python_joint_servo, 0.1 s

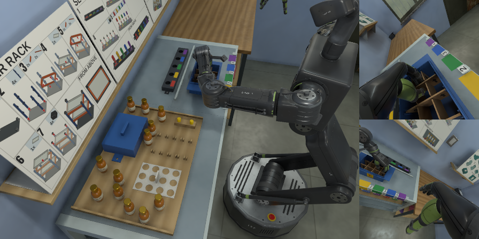R joints 46 100 0 124 104 -92 33, 314 -373 1167, 0 0 -100, 100 0 0, 96, tips 15 -12 123, 21 106 124, 4 106 125, -13 107 122, -28 104 102. L joints 79 8 -86 68 92 -49 -21, 530 -117 879, 1 -5 -100, -25 97 -6, 14, tips 15 -32 124, 24 -61 126, 7 -60 125, -10 -40 59, -22 -41 54. Torso joints 387. Base. Camera 112 955 1778, 32 -58 -75, -88 -48 0
right.servo_j([0.808, 1.750, -0.003, 2.167, 1.807, -1.604, 0.585])
right.gripper.move(0.096)
right.move_thumb(0.015, -0.012, 0.123)
right.move_index(0.021, 0.106, 0.124)
right.move_middle(0.004, 0.106, 0.125)
right.move_ring(-0.013, 0.107, 0.122)
right.move_little(-0.028, 0.104, 0.102)
left.servo_j([1.374, 0.139, -1.506, 1.186, 1.610, -0.862, -0.364])
left.gripper.move(0.014)
left.move_thumb(0.015, -0.032, 0.124)
left.move_index(0.024, -0.061, 0.126)
left.move_middle(0.007, -0.060, 0.125)
left.move_ring(-0.010, -0.040, 0.059)
left.move_little(-0.022, -0.041, 0.054)
torso.move(0.387)
base.move(0.000, 0.000, 0.000)

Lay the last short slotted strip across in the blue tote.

right.servo_j([0.810, 1.749, -0.004, 2.166, 1.807, -1.604, 0.584])
left.servo_j([1.384, 0.140, -1.501, 1.193, 1.612, -0.871, -0.355])
left.gripper.move(0.013)
left.move_thumb(0.015, -0.033, 0.124)
left.move_index(0.024, -0.060, 0.126)
left.move_middle(0.007, -0.061, 0.125)
left.move_ring(-0.010, -0.040, 0.062)
left.move_little(-0.021, -0.039, 0.059)
